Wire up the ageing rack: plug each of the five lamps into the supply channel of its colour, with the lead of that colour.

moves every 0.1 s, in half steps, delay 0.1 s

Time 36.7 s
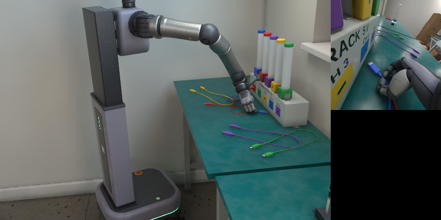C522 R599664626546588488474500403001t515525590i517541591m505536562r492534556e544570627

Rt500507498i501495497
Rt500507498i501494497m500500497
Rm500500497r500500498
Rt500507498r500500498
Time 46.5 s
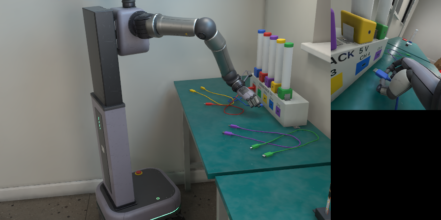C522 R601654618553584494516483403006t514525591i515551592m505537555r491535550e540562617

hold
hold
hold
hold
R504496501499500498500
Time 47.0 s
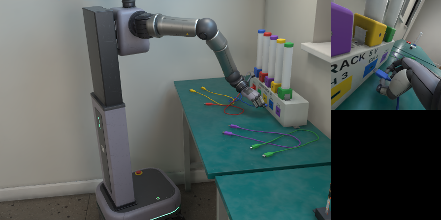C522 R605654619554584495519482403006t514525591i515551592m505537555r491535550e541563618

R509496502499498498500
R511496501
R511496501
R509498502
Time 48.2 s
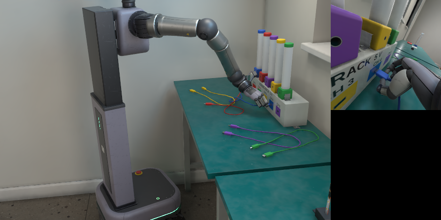C522 R608654619554584495519482404006t514525590i515551591m505537556r491535550e541563619

Ri501494498m500500498
Rt502513494i502488494m500500499
Rt503522488i504481487m500500501
R503500503t505526483i506477482m500500501
R505502505m500500499
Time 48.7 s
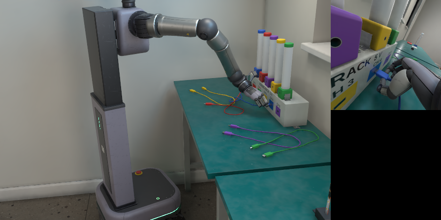C522 R608654619554584495519482404005t514526590i515550591m505537554r491536548e541563619

R510502508t505526482i506476481r500500499
R515502508
R519500507m500501499
R521498509
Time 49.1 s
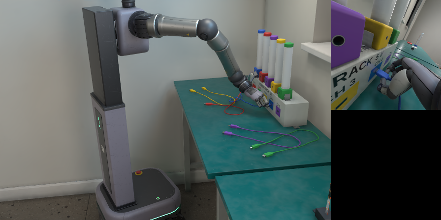C522 R609654619554584495519481404005t514527590i515551591m505537553r491536547e542564620

R521498509
R519496509
hold
R519498507
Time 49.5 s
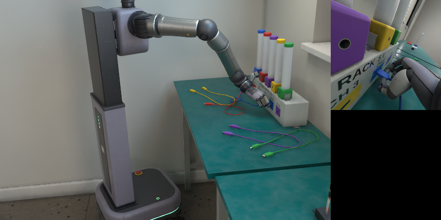C522 R610654619554584494519482403005t514527590i515551592m505538552r491536547e542565622

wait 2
R507498502
R498496501t504520488i505480486
R496496499t501507497i501492497
Rt500499500i500501500
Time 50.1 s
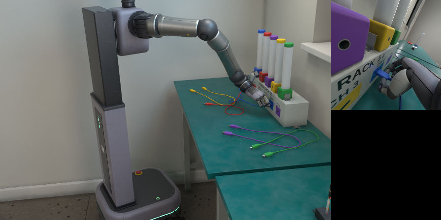C522 R610654619554584495519482404005t514527590i515551592m505538552r491536547e542564621

Rt500498500i500502500
Rt500497500i500503500
Rt500496500i500504499
Rt500492501i499507499m500499504r500499504
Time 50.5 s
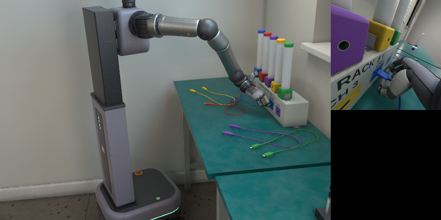C522 R610654619554584495519482404010t514523590i515555592m505538552r491536547e542564620

Rt500493500m500499505
Rt500497500i499503500m500500505r500499504
Rm500500505r500499505
R497496503t500502500m500500505
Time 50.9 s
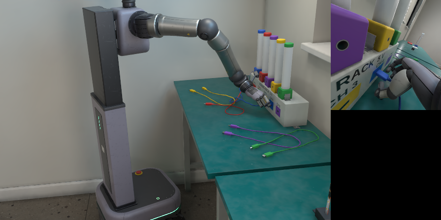C522 R609654619554584495519482404018t513518591i514560591m505537557r492535551e542564620

R489484505m500499504
R480470510502496499500r500500502
R460460529502480499500r500500501
R442460553504462499500
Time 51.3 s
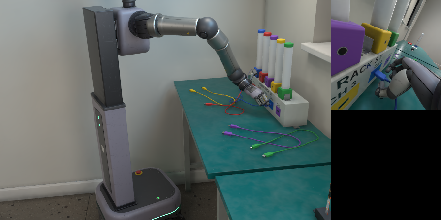C522 R608651620554584496521482404016t513519591i514560591m505536562r492534555e541562619

R427468576504444501500e461472438
R421478590506434500500e456484435
R418486597506428500500
R417490599507426502500
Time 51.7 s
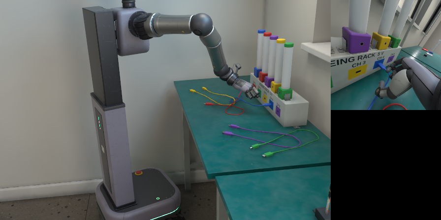C522 R594646635551584519555485418016t513519590i514560591m505536562r492534555e533557606

R417492601505424503500
R417494601505424505500
R419496600505424505500
R419498600505424505500
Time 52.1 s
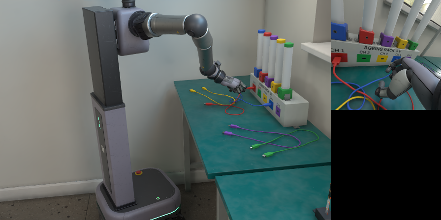C522 R581645651538584539582488445016t513519590i514560591m505536562r492534555e529556601

R419498599505424505500e486504487
R419500599504424507500e498498499
R419500600502424508500e508494508
R419502600502424508500e524492527
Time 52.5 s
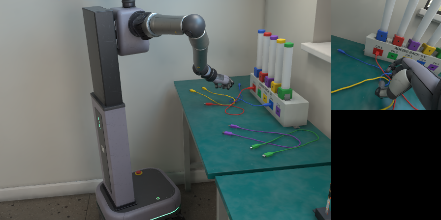C522 R567645668514584553599492486016t513519590i514560591m505536562r492534555e527556599

R419504600502426506500e532494535
R419506600500426506500e539496545
R419508600500424506500
R421512600498426507500
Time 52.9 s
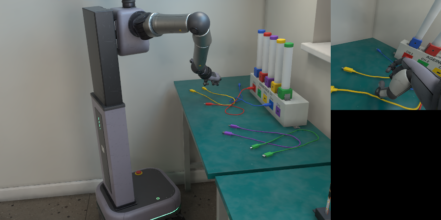C522 R552646685487584553595495530016t513519590i514560591m505536562r492534555e532555605

R425522597498432507500
R430534587498442507500
R447540566499460504500
R464540543
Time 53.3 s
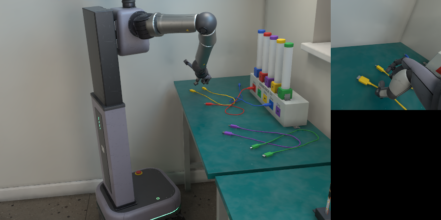C522 R538651702464583542575500566016t513519590i514560591m505536562r492534555e542559620

R481528522
hold
R497504503
R498500501500500500500
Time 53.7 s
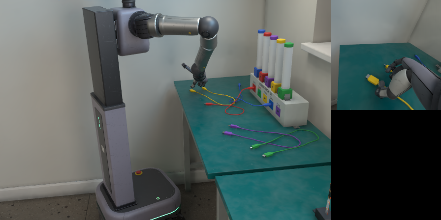C522 R535655704462583541573500568016t513519590i514560591m505536562r492534555e543562624

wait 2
R493510506
R489522511
R483532515
R483538515
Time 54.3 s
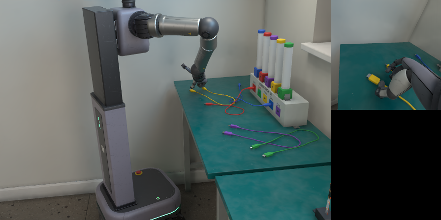C522 R534657705462583541573500568016t513519590i514560591m505536562r492534555e544565626

R487538512500502500500
R490532509
R493520504
hold
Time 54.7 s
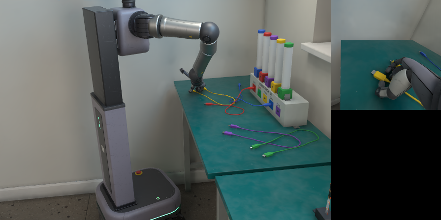C522 R532663707462583541574500568016t513519590i514560591m505536562r492534555e545570629

hold
Rt501503500i501496500
Rt501504500i501495500
hold
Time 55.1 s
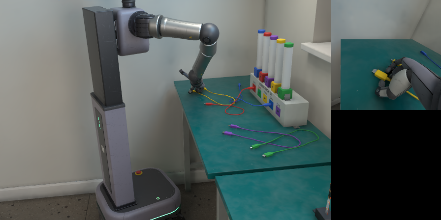C522 R532664707463583541574500568014t514521590i514558591m505536562r492534555e545570629

R499502502i500496500
Rt500502500i500496500
Rt499502501i500496501
Rt499503501i500496501
Ri500495500
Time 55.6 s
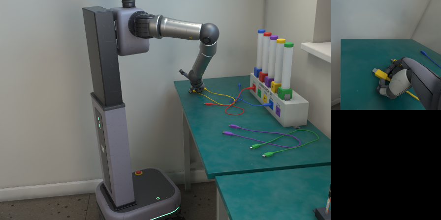C522 R532664707463583541574500568008t515524590i515552592m505536562r492534555e545570629

Rt499501499i500498499
Rt500504498i501496498m500500499r500500499
Rt500507497i501494497m500500497r500500497
Ri501493497
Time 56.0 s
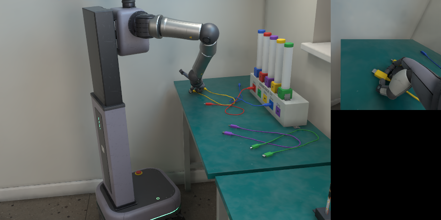C522 R532664707463583541574500568007t515524590i515551592m505536562r492534555e545570629

Rm500500497
R500496500m500500497r500500498
R500490500r500500498
R499480498
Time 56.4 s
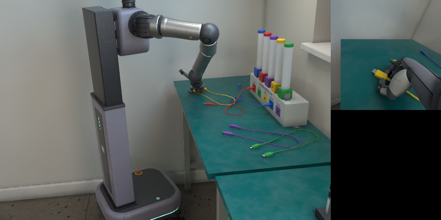C522 R532663707463583541574500568006t515525590i515551592m506537557r492534551e545570629

R499472498t500504499i501495498m500500497r500500498
R501470498t500503499i500497498r500500498
R503470497m500501498r500501499
Rm500501500
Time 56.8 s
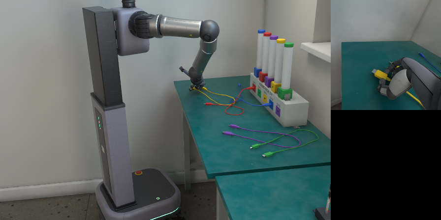C522 R533659707463583541574500568006t515525590i515551592m506537555r492534549e545567628

Rm500500501
hold
hold
R500480500500502500500
R506462492500508500500
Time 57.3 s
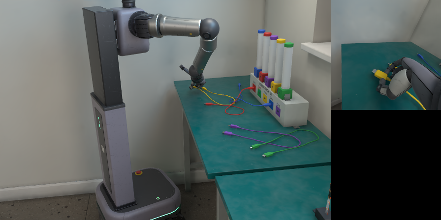C522 R533658706462583541574500568006t515525590i515551592m506537555r492535549e544565627

R520446476500528500500
R536442457500548500500
R548446441500564500500
R556452433500572500500i501496499m500500501
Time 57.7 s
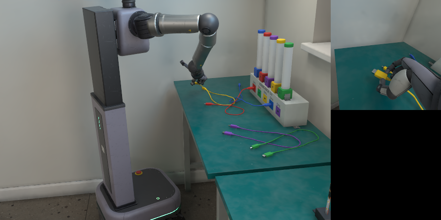C522 R536650703468583546582500557006t514525590i515551592m506537555r492535549e543558623

R559462428500576500500i501496498e468478442
R563470425498578501500t501504498i501495498m500501499r500501499e467492447
R566480422498578501500t501505498
R568484422498576501500t501506498i501494497m500500498r500501498
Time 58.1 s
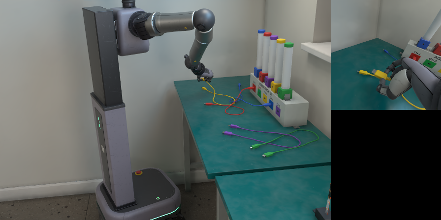C522 R549642690494583556599500511006t515525590i515551592m506537555r492535549e536553611

R569490419498576499500i501493497m500500498
R571494419498576499500
R573498418498578499500
R575500418498578501500
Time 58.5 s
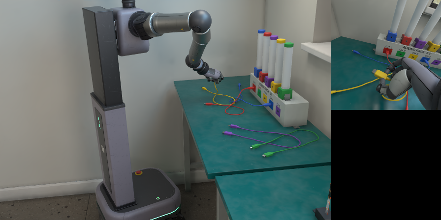C522 R560641677516583553596500472006t515525590i515551592m506538553r492536547e534553607

R575506416500578500500
R575510416500576500500
R577518415498576501500
R577524417498576501500i501494497
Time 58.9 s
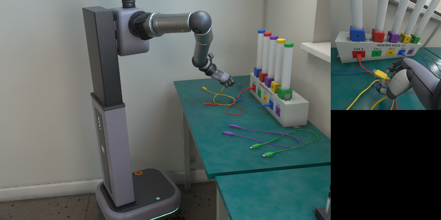C522 R576642660539583539569501428006t515525590i515550592m506538553r492536547e535555609

R579532417498578501500t500507497
R578536419498576501500
R578538429498566501500
R577538446500552500500
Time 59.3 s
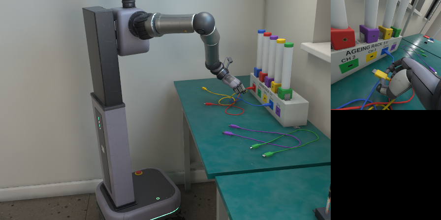C522 R590648645552584517531500405006t515525590i515551592m506538553r492536547e540558616

R568532467500532500500
R555522487499516498500
R532510497
Rt500504498i501495497
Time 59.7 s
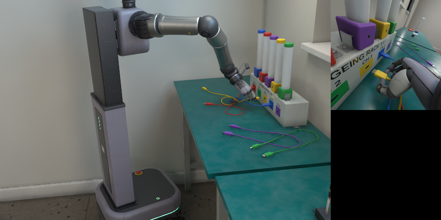C522 R602654639554584507512500401006t515525590i515551592m506538553r492536547e543562623

R502500501500500500500t500503499i501497498
Rm500500502r500499501
Rr500499502
Ri500497499
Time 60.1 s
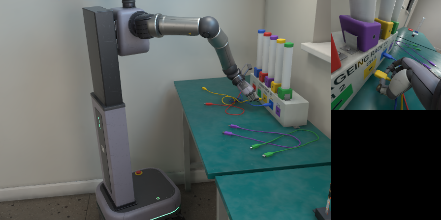C522 R603654639554584507512500401006t515525590i515551592m506537554r492535548e543562624

R500496500499500498500
R502496499497502495500
R506496498496502493500
R506498500
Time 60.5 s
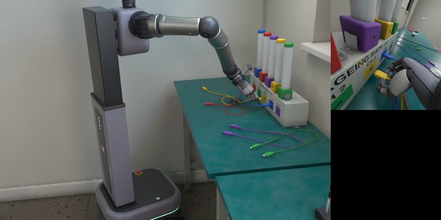C522 R603654639555583506511499401006t515525590i515551592m506538555r492535549e544563625

R509498502
R509498502
R509498502
R507498502
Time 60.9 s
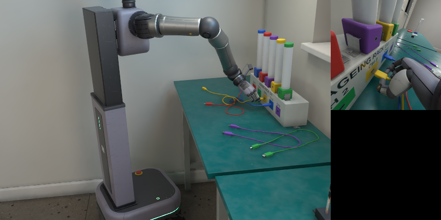C522 R605654639557582505511498401006t515525590i515551592m506538555r492535549e544563626

hold
R502498501i501496498m500499501
Rt501504499i501495498
Rm500500499r500501499
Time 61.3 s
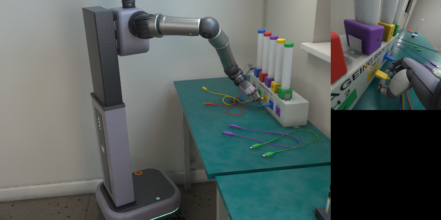C522 R606654639557582505511498401006t514525590i515551592m506537555r492535549e544563626

Rt501505498i501494497r500501498
Rt501506498m500500498
Rt502509496i502491495m500500499
Rt503517491i504484489r500500501
R503500503t504525484i506477482
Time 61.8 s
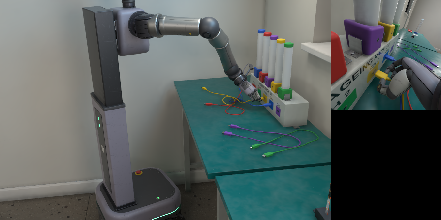C522 R606654639557582505511498401006t514525590i515551592m506537554r492536548e544563626

R505500505t504526483i506476481r499500500
R508502506r500500499
R512500507t504526482m500501499
R517500508t504526482i506475480
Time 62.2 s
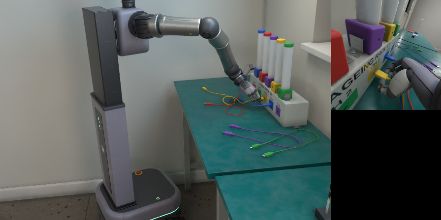C522 R606654639557582505511498401005t515526590i515551592m506537554r491536548e544563626

R521498507
R523496508
R522498506
R521496507
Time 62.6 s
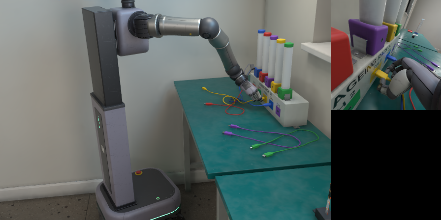C522 R607654640557582504511498401005t514527590i515551592m506538553r492536547e545564628

hold
hold
hold
R505498505e498504494
R496498501t504520487i505480486
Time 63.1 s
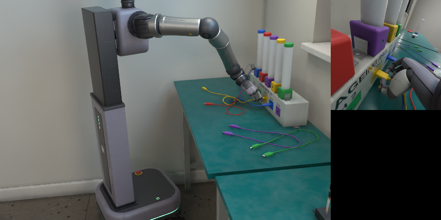C522 R608654640557582504511498401005t513527590i515551592m506538553r492536547e545564628

Rt501508497i501492497
R496498501t500499500i500501500
Rt500498500i500502500
Rt500496500i500503500
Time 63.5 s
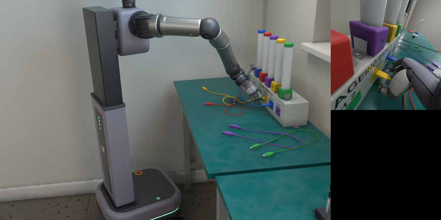C522 R607654640557582505511498401007t514526590i515552592m506538553r492536547e544564626

Rt500495500i500504500
Rt500493500i499507499m500499504r500499504
Rt500496500m500498506
Rm500498506r500499505
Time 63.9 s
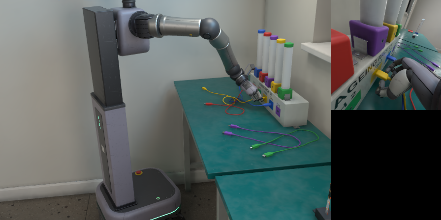C522 R607654640557582505511498401015t514519590i514558592m506537555r492535549e544564626

Ri500501500m500500505r500499504
R496496501m500500504r500499504
R492484500
R481472499r500500502
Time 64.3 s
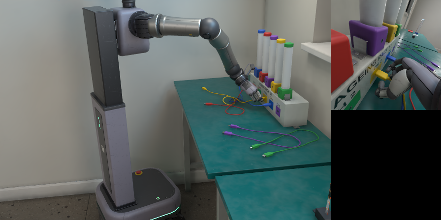C522 R607653640557582505511498401017t514519590i514560591m506536562r492534555e544564626

R456464497
R429464496
R405474493
R390486490
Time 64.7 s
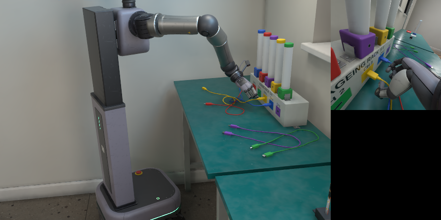C522 R597648639557582505511498401017t514519590i514560591m506536562r492534556e541559619

R388494491
R393498494
R412498495e477508463
R435500497e485508475
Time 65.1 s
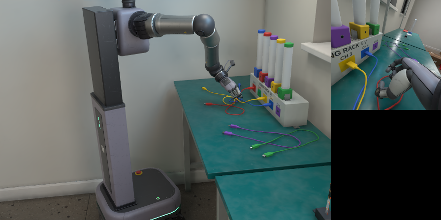C522 R581647637557582505511498401017t514519590i514560591m506536562r492534556e538558613

R462500498
hold
hold
hold
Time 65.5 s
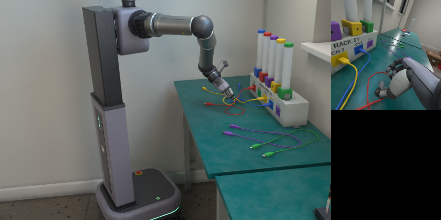C522 R574647637557582505511498401017t514519590i514560591m506536562r492534556e536559610

hold
B499498503
B496492511
B491482523
B487472535
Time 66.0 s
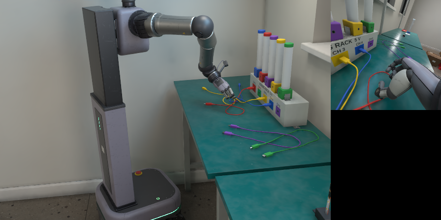C522 R575647638557582506513498401017t514519590i514560591m506536562r492534556e538559609

B484463545
B481456555
B478450563
B476445570
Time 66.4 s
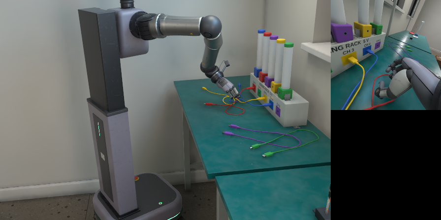C522 R580647638555582513525498403017t514519590i514560591m506536562r492534556e546559605

B475441574
B475439576
B475439576
B475440575
